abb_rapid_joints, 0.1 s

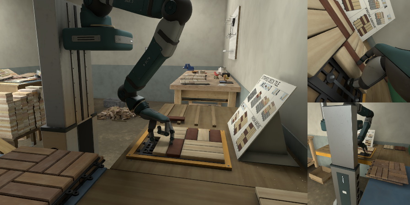R joints 17 94 128 -93 -20, 336 -82 36, 20 -28 -94, 98 -1 21, 31, tips 15 16 124, 15 79 125, 6 44 63. Torso joints 918. Base. Camera 483 -857 366, -22 95 -22, 97 23 0
MoveAbsJ [17.1,94.0,127.7,-93.2,-20.5], vmax, fine, tool0;
g_MoveTo 30.8;
Set_thumb [15.2,15.8,124.2];
Set_index [14.9,78.9,125.4];
Set_middle [6.4,44.4,62.7];
Set_torso [918.4];
Set_base [0.0,0.0,0.0];

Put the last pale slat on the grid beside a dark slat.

MoveAbsJ [17.2,94.1,127.5,-93.3,-20.5], vmax, fine, tool0;
g_MoveTo 36.8;
Set_thumb [15.3,10.4,124.3];
Set_index [14.9,80.8,125.4];
Set_middle [6.5,42.8,70.9];
Set_base [-0.1,0.0,0.0];
